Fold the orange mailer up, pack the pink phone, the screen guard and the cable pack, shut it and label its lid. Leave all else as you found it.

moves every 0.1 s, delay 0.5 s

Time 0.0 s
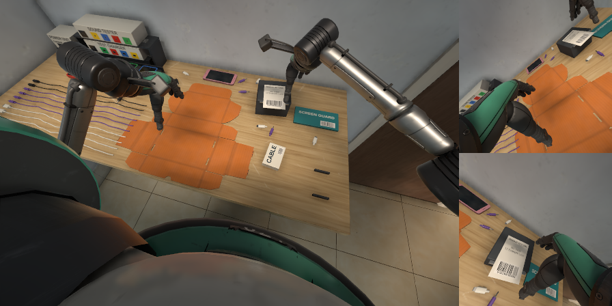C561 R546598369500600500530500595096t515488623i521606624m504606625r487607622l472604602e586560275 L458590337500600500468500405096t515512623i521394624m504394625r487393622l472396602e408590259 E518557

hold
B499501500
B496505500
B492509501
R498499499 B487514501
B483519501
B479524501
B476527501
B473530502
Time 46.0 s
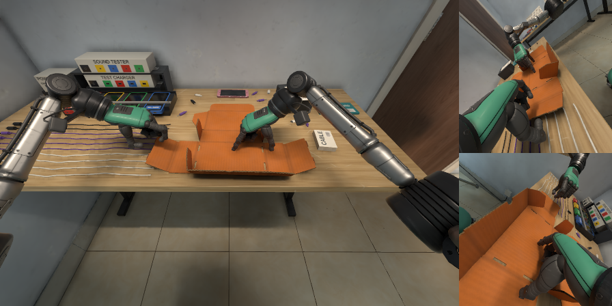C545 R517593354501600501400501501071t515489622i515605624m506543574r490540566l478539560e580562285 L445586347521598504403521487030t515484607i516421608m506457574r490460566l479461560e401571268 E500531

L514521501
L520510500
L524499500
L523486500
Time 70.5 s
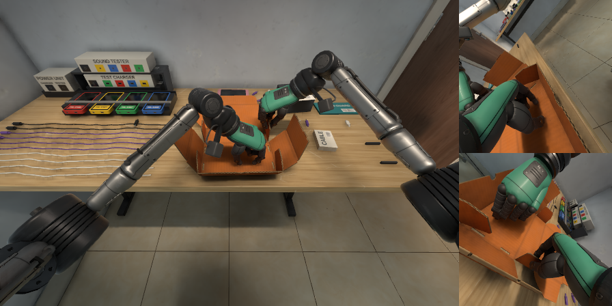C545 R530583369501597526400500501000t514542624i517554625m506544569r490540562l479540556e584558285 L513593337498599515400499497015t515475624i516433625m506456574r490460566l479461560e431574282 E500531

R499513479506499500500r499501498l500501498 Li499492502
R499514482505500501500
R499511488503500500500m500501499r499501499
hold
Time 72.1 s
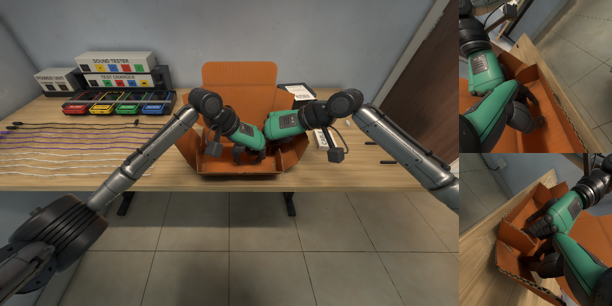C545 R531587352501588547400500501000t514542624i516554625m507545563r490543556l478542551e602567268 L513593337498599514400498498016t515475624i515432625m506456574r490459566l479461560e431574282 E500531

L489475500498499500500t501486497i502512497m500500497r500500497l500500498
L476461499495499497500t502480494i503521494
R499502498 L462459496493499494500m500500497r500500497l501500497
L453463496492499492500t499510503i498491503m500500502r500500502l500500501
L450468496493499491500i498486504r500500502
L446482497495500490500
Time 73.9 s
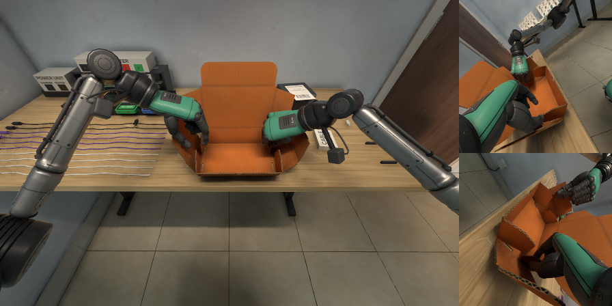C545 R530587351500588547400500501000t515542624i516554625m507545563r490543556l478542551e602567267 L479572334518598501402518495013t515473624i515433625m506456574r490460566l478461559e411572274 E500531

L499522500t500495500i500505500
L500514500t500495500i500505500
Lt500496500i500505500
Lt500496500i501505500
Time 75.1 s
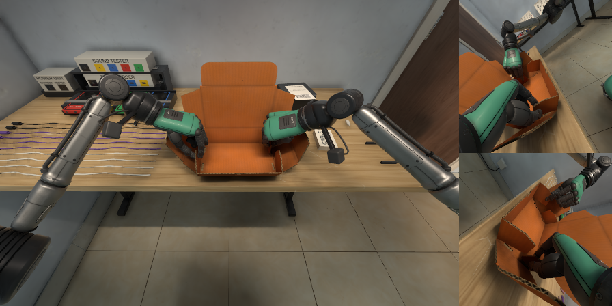C545 R530587351500588547400500501000t515542624i516554625m507545563r490543556l478542551e602567267 L478583334518598501402518495000t515461625i516444626m506456574r490460566l478461559e410576270 E500531

L502511514486503499500t502479491i503522490m500500497r500500497l500500498
L501513512487503499500m500500497l500500498
L501514508490502500500m500500497r500500497l500499498
L500511504494501500500
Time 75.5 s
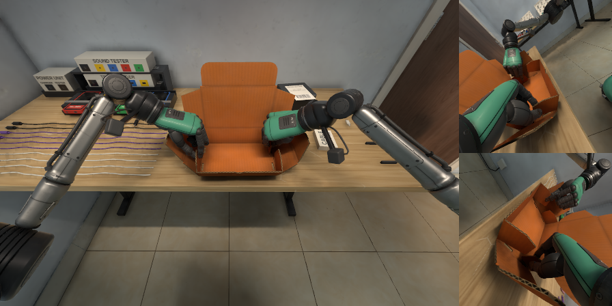C545 R530587352500588547400500501000t515542624i516554625m507545563r490543556l478542551e602567267 L479583335517598497402517496000t516459624i518446625m506456572r490460564l479461558e411576271 E500531

Lm500500497r500499497l500499498
hold
hold
Rt503510497i502489496 Lm500499497r499499498l500499498
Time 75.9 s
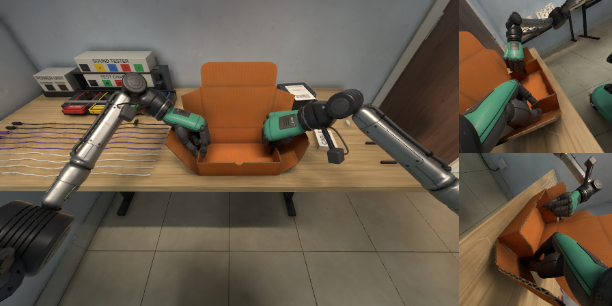C545 R530587351500588547400500501000t515542624i516554625m507545563r490543556l478542551e602567267 L480588339518596478402518496000t515458624i516446625m507456569r490460561l479460555e418572278 E500531

R500502500t499500500i500499500
Rt500499500i500501500
Rt500499500i500502500
Rt501498499i500502499 Lr500498499
Rt501498500i500503500
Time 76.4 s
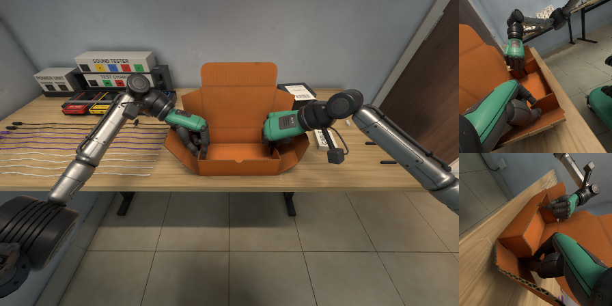C545 R530587352500588547400500501000t515542624i516554625m507545563r490543556l478542551e602567267 L480589340518595475402518496000t515458624i516446625m507456565r491459558l479459553e420571280 E500531

Rt501490500i499509500m500498503r500498503l500499503
Rt500488500i499510500m500498505r500499503
Rm500499508r500498506l501498506
hold
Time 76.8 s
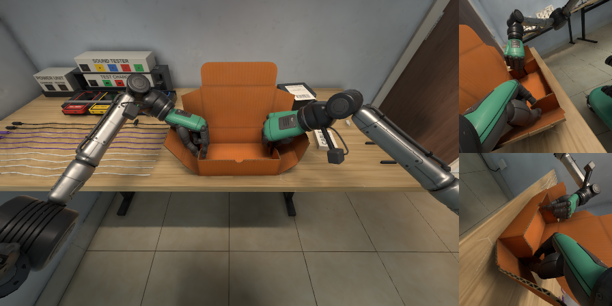C545 R530587351500588547400500501000t515540624i516556625m507545563r490543556l478542551e602567267 L480589340518595476402518496000t515458624i516446625m507455563r490458556l478458551e420571280 E500531

Rm500500504l500500503
Rm500500502r500500502l500500502
Rm500500502r500500502l500500502
Rm499500502r500500502
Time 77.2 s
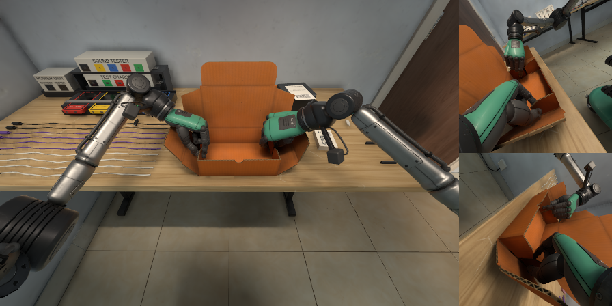C545 R530588351500588547400500501009t516530624i515565625m507543567r490542559l478541553e602567267 L480589340518595476402518496000t515458624i516446625m507455563r490457556l478458551e420571280 E500531

R500498500r500500502
R500494500m500501501
R500483500r500499501
R500467499
R504453494498500502500m500500501
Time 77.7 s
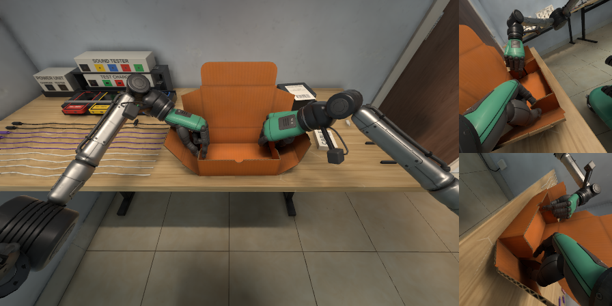C545 R530587351500588547400500501013t515527624i515567625m507543573r490541564l478539558e602567267 L480589340518595476402518496000t515458624i516446625m507455563r490457556l478458551e420571280 E500531

R510448487494499504500
R521456487488498508500
R533472493481496513500
R541486499476495517500
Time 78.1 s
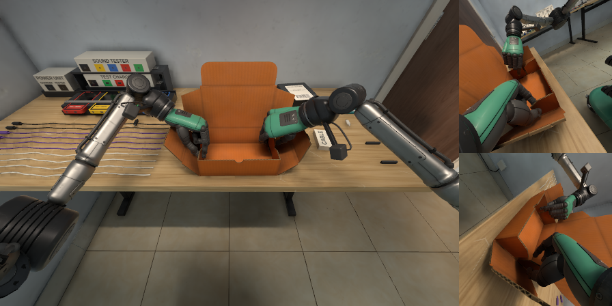C545 R530583351500588547400500501014t515527624i515567625m507544574r490540566l478539559e602566268 L480589340518595476402518496000t515458624i516446625m507455563r490457556l478458551e420571280 E500531

R545492501475494519500
R549499502479495522500
R554509501485496525500
R548527501491497525500
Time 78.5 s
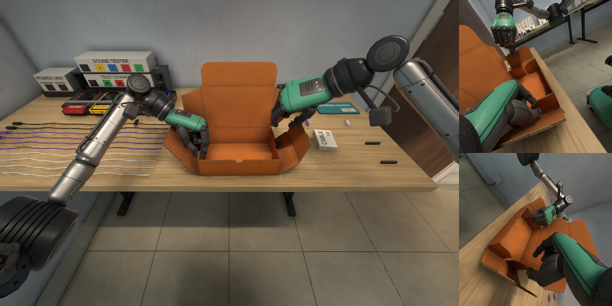C545 R536564346492593536400492499014t515527624i515567625m507543574r490540566l478539559e604559270 L480589340518595476402518496000t515458624i516446625m507455563r490457556l478458551e420571280 E500531

R531547500496498522500
R513548500498500515500
R503528500499500507500
hold
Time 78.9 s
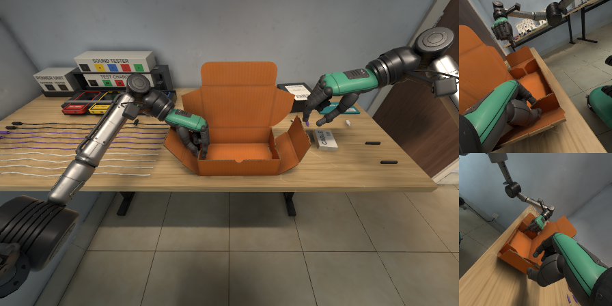C545 R554561345463593505407463498014t515527624i515567625m507543574r490540566l478539559e604558271 L480589340518595476402518496000t515458624i516446625m507455563r490457556l478458551e420571280 E500531

hold
R484499500500500500500e501502497
R468497500500501501500e498506496
R460496499500501502500e495510497
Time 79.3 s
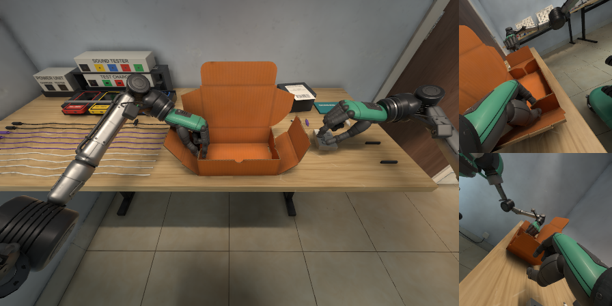C545 R564576345438579499421438499014t515527624i515567625m507543574r490540566l478539559e602565268 L480589340518595476402518496000t515458624i516446625m507455563r490457555l478458551e420571280 E500531

R460495499500500503500e493510499
R462496499500500503500
R465496500500500503500
R469499500500500503500
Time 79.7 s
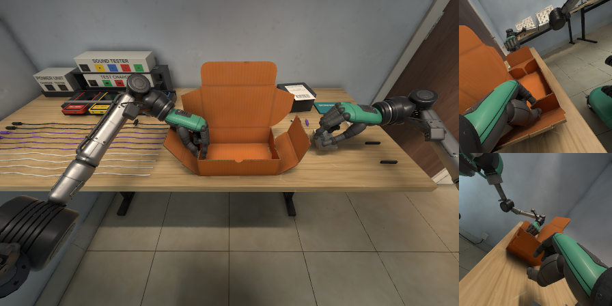C545 R560576345438578499422438499014t515527624i515567625m507543574r490540566l478539559e601566268 L480589340518595476402518496000t515458624i516446625m507455563r490457555l478458551e420571280 E500531

R472503500
R477507500500500500500
R483509500500500495500i499500501
R486508500500500488500i499501501
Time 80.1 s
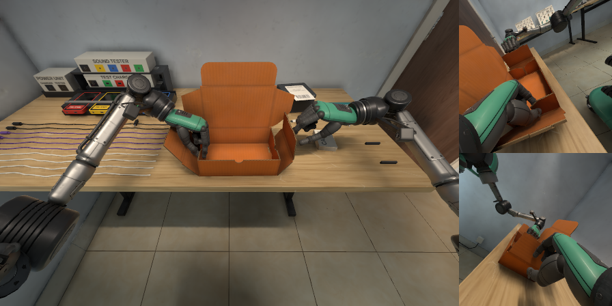C545 R544574345435576500424435499013t515527624i515567625m507543574r490540566l478539559e599570268 L480589340518595475402518496000t515458624i516446625m507455563r490457555l478458551e420571280 E500531

R487506501500500480500
R489505501500501474500
R491505500501500472500
R493506500501500471500
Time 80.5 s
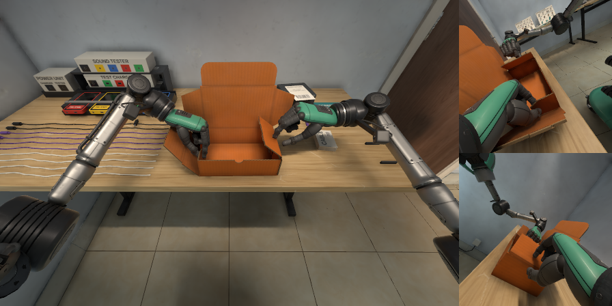C545 R534575345434575499425434499013t515527624i515566625m507543574r490540566l478539559e595573268 L480589340518595475402518496000t515458624i516446625m507455563r490457555l478458551e420571280 E500531

R493508501500500470500t500500501
R493508501500500470500
R494509500500500471500e488479519
R496510500500500472500t500501500
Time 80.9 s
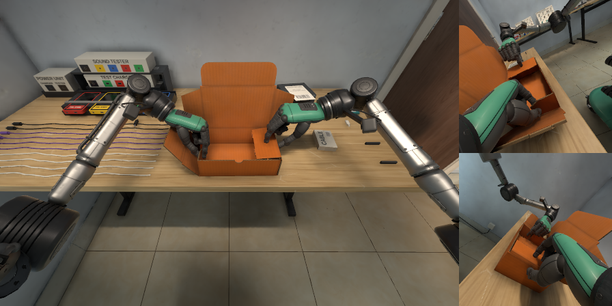C545 R530578345455589499411455499014t515527624i515568626m507543574r490540566l478539559e595569272 L480589340518595475402518496000t515458624i516446625m507455563r490457555l478458551e420571280 E500531

R497511500500500474500
R498507500501500483500i501499500
Rt500502499
hold
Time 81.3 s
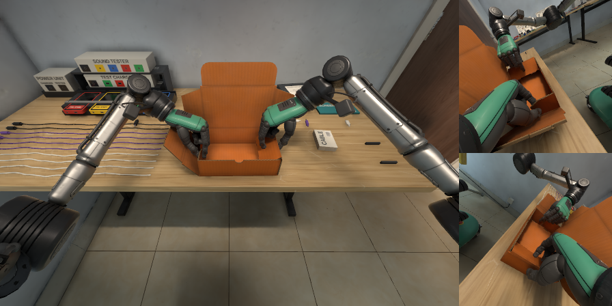C545 R529582345501600500400501499016t515525625i515568626m507543574r490540566l478539559e592561279 L480589340518595475402518496000t515458624i516446625m507455563r490457555l478458551e420571280 E500531

Rt500501499i500499499
Rt500506499i500492498
Rt500508499i501490498m500500498r500500499l501500499
R501499500m500500497r500501498
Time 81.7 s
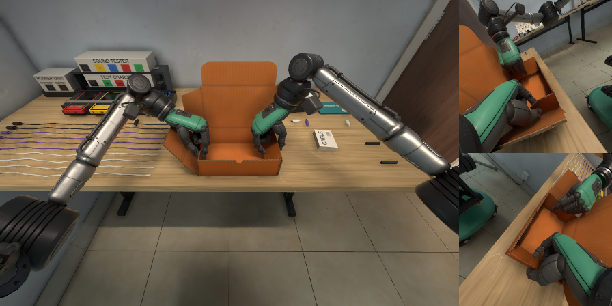C545 R529585345531595500405531500015t515526625i515568626m507543574r490540566l478539559e587554285 L480589340518595475402518496000t515458624i516446625m507455563r490457556l478458551e421571280 E500531

R502499501500500501500t501508498l500500498
R502500501500500502500t501510497i501490497m500500497r500501498
R502500500499500502500t501510497i502488497r500500498l500500498
R502500500499500502500t501511497i502487496m500500498r500500498
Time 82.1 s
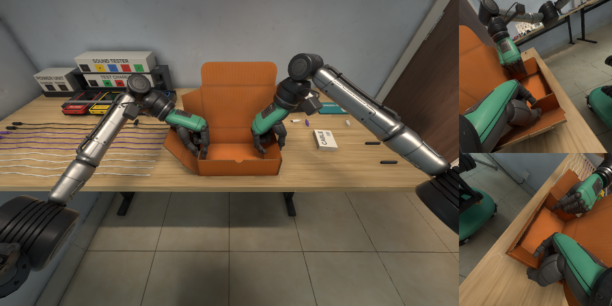C545 R529585345531595501405531500013t515527624i515567625m507544575r490540566l478539559e587554285 L480589340518595475402518496000t515458624i516446625m507455563r490457555l478458551e420571280 E500531

R502500500500500503500i502486496r500500498
R502500500500500506500t501512497i502485496m500500499l500501499
R504500500500500515500t501513497i502484496m500500499
R506500500500500524500t501514496i502484495m500500498r500501499
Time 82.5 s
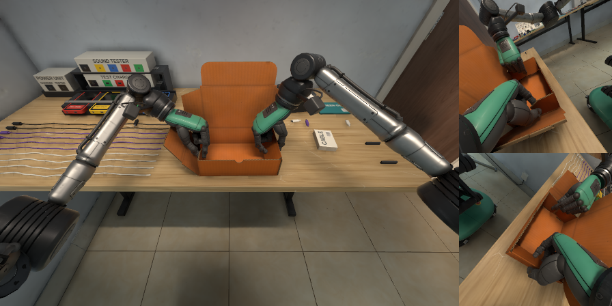C545 R529585345529596501404529500011t515529624i515566625m507544571r490541564l478539557e587555285 L480589340518595475402518496000t515458624i516446625m507455563r490457555l478458551e420571280 E500531

R507500500500500529500t501515495i502483494l501500499
R507501500500500531500t501516495i503482494r500500499
R507503500499500531500
R506503500499500529500t501516495i503481493m500500499r500500499l500500499
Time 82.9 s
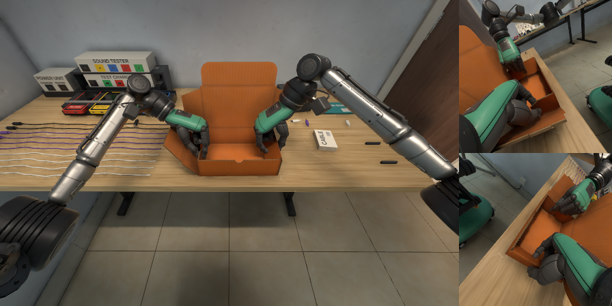C545 R530585345522598500402522499008t516530624i516564625m507544569r490541561l478540556e589556284 L480589340518595475402518496000t515458624i516446625m507455563r490457556l478458551e420571280 E500531

R503503500500501519500t502516495i503479492r500501498
R501503501500501508500t502516495i504477491
R499502501t503517494i505476490m500501499
Ri505475490l500501499
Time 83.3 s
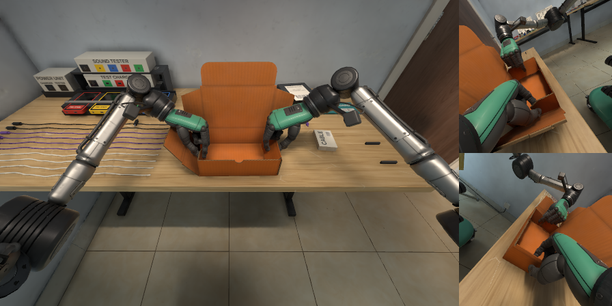C545 R530585345486599500401486499004t515533623i515562625m507544568r490542561l479540555e595563276 L480589340518595475402518496000t515458624i516446625m507455563r490457555l478458551e420571280 E500531

Rt502518493i501475489m500501498
R499505499i492476489r499500498l500501498
R499507498t500516494i490480491m500500498r499501498
R499509500t503512496i495482492m500500498
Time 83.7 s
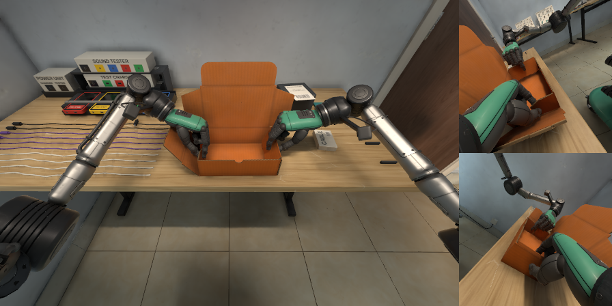C545 R531584345459591500409459500002t515536622i516563625m507544567r490542559l479540554e596569271 L480589340518595475402518496000t515458624i516446625m507455563r490457555l478458551e420571280 E500531

R499512501t508509498i501485495r500501499
R499515500t506507498i498486495l500500499
R499518500499499499500t506506499i500487496r500500499
R499517501499500495500t502507498
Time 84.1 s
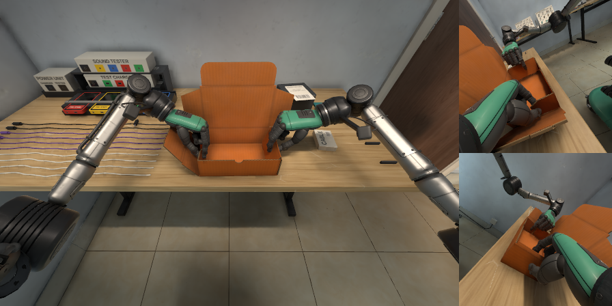C545 R531584345459591500409459500002t513536622i519561625m507545565r490542558l478541552e596569271 L480589340518595475402518496000t515458624i516446625m507455563r490457555l478458551e420571280 E500531

R498517501498500490500i502488496
R498517501498500487500t501506498
R497516501498500487500i502489497
R498512501498500491500e501494504
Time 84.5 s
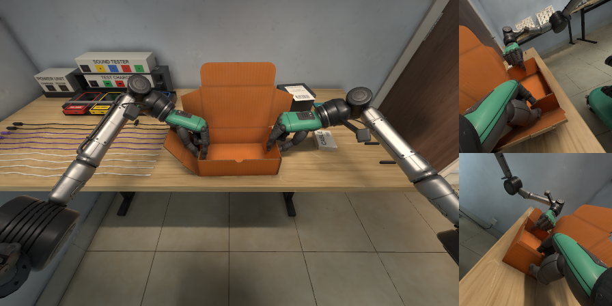C545 R531585345458591501409458499003t515536622i515562625m507545563r490543556l478542551e596570271 L480589340518595475402518496000t515458624i516446625m507455563r490457555l478458551e420571281 E500531

R499507501t501505499i501492498
R500504501498500504500
R501502501498500510500
R502504500499500512500t501506499i501492498
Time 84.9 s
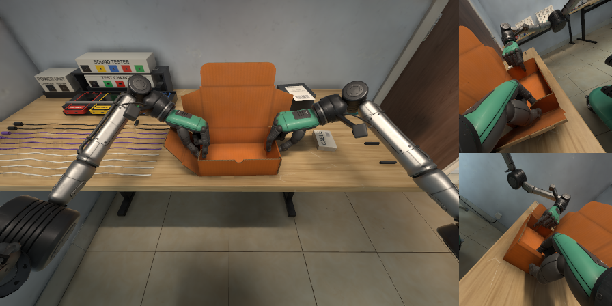C545 R531586345470595502405470499002t515536622i516560624m507546561r490543556l478542551e596568273 L480589341518595475402518496000t514458624i516446625m507455563r490457555l478458551e421571281 E500531

R501507500499500510500
R500510500499500506500
R499513501
R499515501499500498500
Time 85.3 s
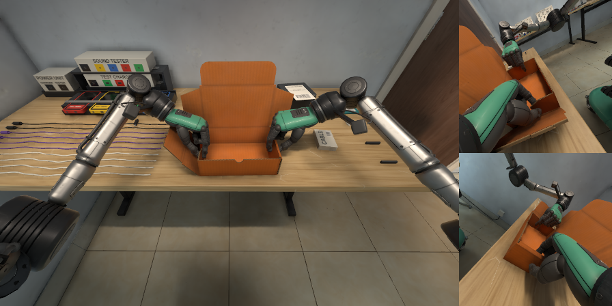C545 R531585345471596501404471499001t515536623i516559624m507545562r490543556l478542551e597566273 L480589340518595475402518496000t515458624i516446625m507455563r490457555l478458551e420571280 E500531

R499516501499500494500
R498516501498500491500
R497516500498501489500
R497514500498501488500
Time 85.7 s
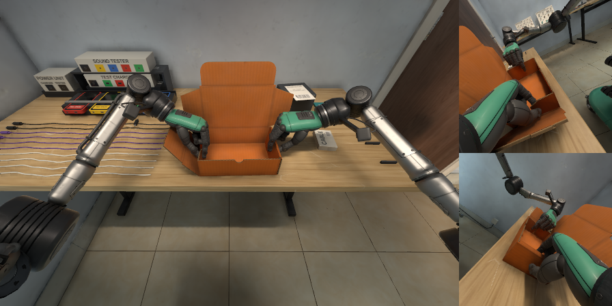C545 R531585345460591501409460499002t515536623i516559625m507546563r490543556l478542551e597569271 L480589340518595475402518496000t515458624i516446625m507455563r490457555l478458551e420571280 E500531

R497511501498500487500
R497506501498500488500
R497502501498500490500t501508498i501492497
hold
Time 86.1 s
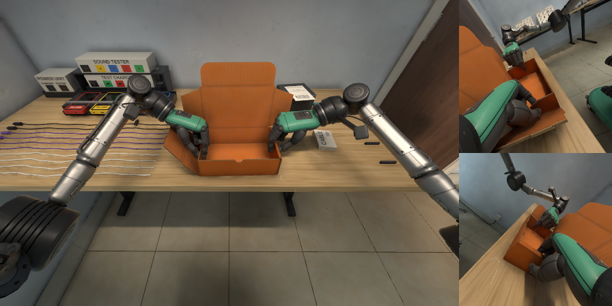C545 R531586345467594502406467498000t515536623i516557624m507546562r490543556l478542551e597568272 L480589340518595475402518496000t515458624i516446625m507455563r490457555l478458551e420571281 E500531

R498502500
R499502500
hold
Lt502484494i503517493
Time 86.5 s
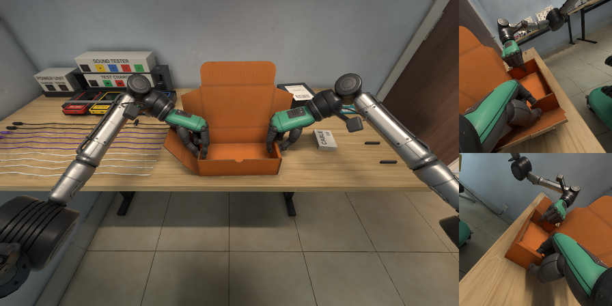C545 R531586345483598501402483499000t515536623i516557624m507545561r490543556l478542551e596565274 L480589340518595475402518496000t515458624i516446625m507455563r490457555l478458551e420571280 E500531

L499503500t501494498i501506498
Lt500501500i500499500
Lt500501500i500499500
Lt500502500i500499500
Lt500502500i500498500
Lt500506500i499495500m500500502r500501501l500501501
Lt501513500i499489499m500500504r500501502l500500503
Lt500512500m500501504r500502506l500502506
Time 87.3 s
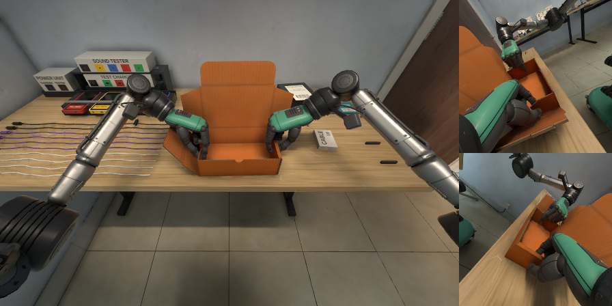C545 R531586345485599500401485500000t515536623i516556624m507545562r490543556l478542551e596564275 L480589340518595475402518496000t515459624i516444626m507455563r490457555l478458551e420571280 E500531

Lt500509500m500501507r500501504
Lt500507500r500502507l501502508
Lm500499504l501502507
Lt500505501m500500502r500501505l500500506
L499503501m499500502l500500505
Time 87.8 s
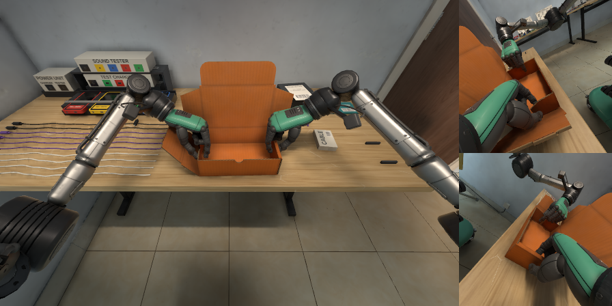C545 R531586345485599500401485500000t515536623i516556624m507545562r490543556l478542551e596564275 L480589340518595476402518496006t515468624i515437625m507455566r490458557l478459552e420571280 E500531

Lr500500502
L499502501m500500502
L499497500l500500502
L500482500t500501501m500500501
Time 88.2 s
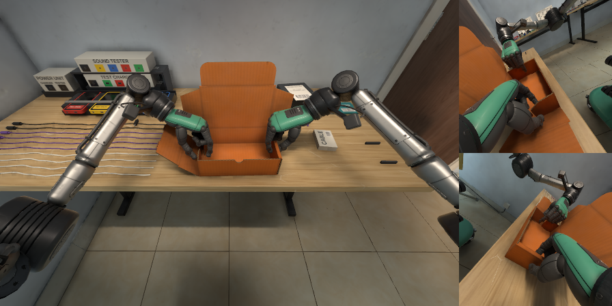C545 R531586345485599500401485500000t515536623i516556624m507545562r490543556l478542551e595564275 L480589340518595476402518496015t515474624i515432625m507456572r490460565l479462561e420571280 E500531

L500464500r500500499l500500499
L500449499t500498500l500500497
L498444498501500500500t500497499
L486446499505499496500
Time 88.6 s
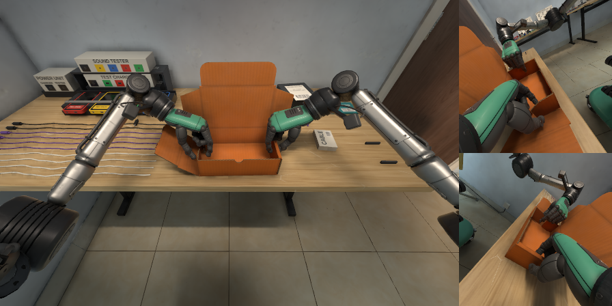C545 R531586345485599500401485500000t515536623i516556624m507545562r490543556l478542551e595564275 L480588340518595476402518496016t515476624i515432625m506456574r490460567l479462564e420571280 E500531

L470454502510499492500l500500498
R499502500500500499500 L452472505515498488500
L442491506517497484500
L439514505513497479500l500499499
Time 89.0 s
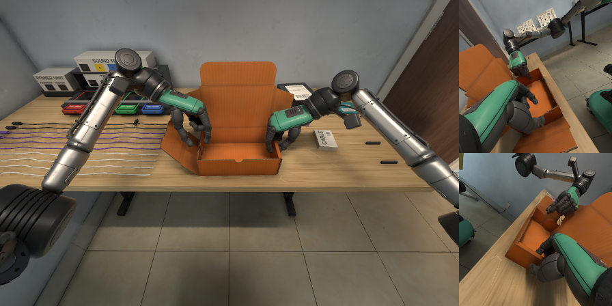C545 R531586345485599500401485500000t515536623i516556624m507545562r490543556l478542551e596564275 L479573340518595475402517496016t515476625i515432625m506456574r490460566l479462563e420567283 E500531

L445531503506499477500
L466548501502500480500
L486555500500500485500
L498540500499500491500
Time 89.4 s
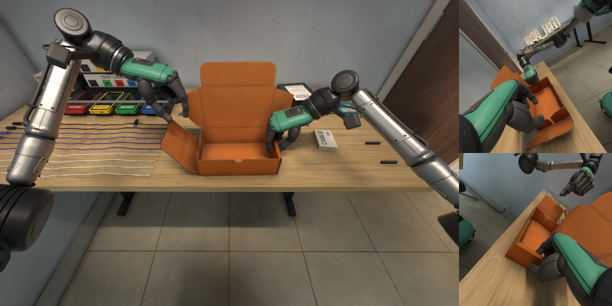C545 R531586345486599500401486500000t515536623i516556624m507545562r490543556l478542551e595564275 L466557341531595492405530497014t515474624i515432625m506456574r490460566l479462561e414563282 E500531

hold
L501502500
hold
L503501500
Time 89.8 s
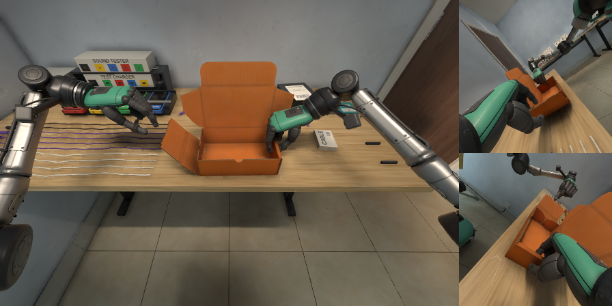C545 R531586345486599500401486500000t515536623i516556624m507545562r490543556l478542551e596564275 L449570343557582501418557499014t515474624i515432625m506456574r490460566l478461560e407573271 E500531

L515502500500500499500e502503498
L530502500500499498500
L537499500500499498500
L537496500500500498500
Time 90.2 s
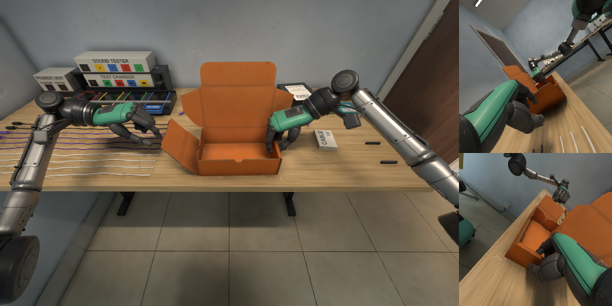C545 R531586345486599500401486500000t515536623i516556624m507545562r490543556l478542551e596564275 L449577343562578500422562499014t515474624i515432625m506456574r490460566l478461560e408577268 E500531

L535495501500500497500
L533496501500500497500
L529500501500500497500
L525504501
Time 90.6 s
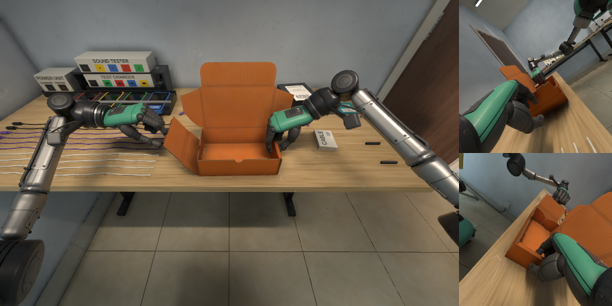C545 R531586345486599500401486500000t515536623i516556624m507545562r490543556l478542551e596564275 L457577343563578501422563498014t515474624i515432625m506456574r490460566l478461560e410579267 E500531

L521508500500500502500i500500501
L517509500500500506500
Rt501509497i501493498 L514508500500500514500i499498501
L513506500500500521500
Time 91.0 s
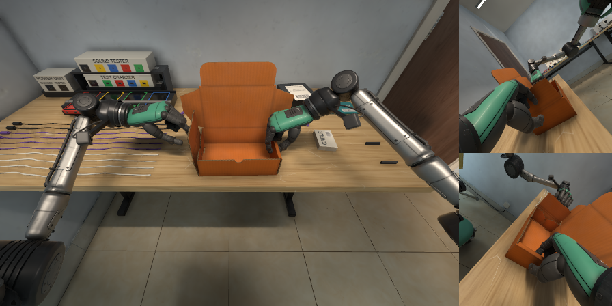C545 R531586345486599500401486500000t515536623i516556624m507545562r490543556l478542551e596564275 L469576343566576501424566499014t515474624i515433625m506456574r490460566l478461560e415582268 E500531

L511505500500500526500
L509506500499500529500
L507507501499500529500
L507507501499500529500
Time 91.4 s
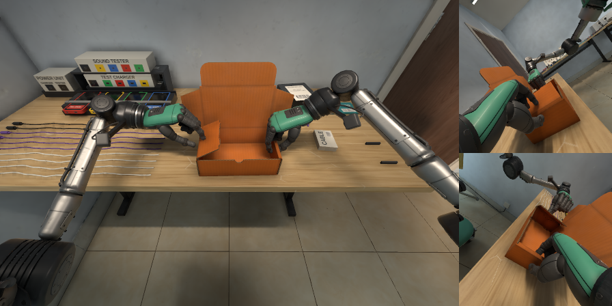C545 R531586345486599500401486500000t515536623i516556624m507545562r490543556l478542551e596564275 L478578343564577501423564499013t515474624i516435625m506456574r490460566l478461560e419583269 E500531

L506508500500500529500
L506509500500500529500
L505511500500500528500t500499500
L503511501499499525500t500498500
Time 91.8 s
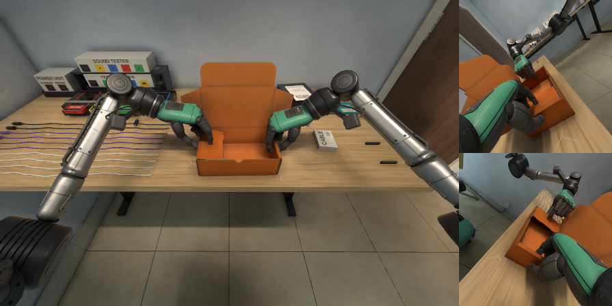C545 R531586345486599500401486500000t515537623i516557625m507545562r490543556l478542551e596564275 L482581343529596500404529499015t515474624i515432625m506456574r490460566l478461560e418577274 E500531

L501507500500500516500
L500503500500500506500
hold
Li500501500
